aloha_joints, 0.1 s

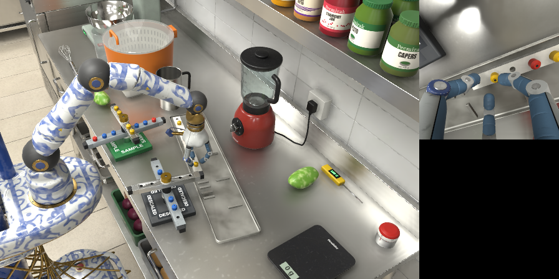R joints 16 32 1 91 -1 58 -40, 542 -131 56, -1 0 -100, 90 43 -1, 31, tips 0 -24 147, 21 12 147, -20 12 147. Torso joints 522. Base. Camera 27 -1113 1107, 38 65 -65, 87 -49 2
[0.277, 0.554, 0.016, 1.581, -0.012, 1.013, -0.704, 0.22, 0.000, -0.024, 0.147, 0.021, 0.012, 0.147, -0.020, 0.012, 0.147, 0.522, 0.000, 0.000, 0.000]

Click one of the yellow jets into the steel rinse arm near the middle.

[0.258, 0.579, 0.013, 1.571, -0.011, 0.999, -0.667, 0.22, 0.000, -0.023, 0.146, 0.020, 0.012, 0.146, -0.020, 0.012, 0.146, 0.522, 0.000, 0.000, 0.000]
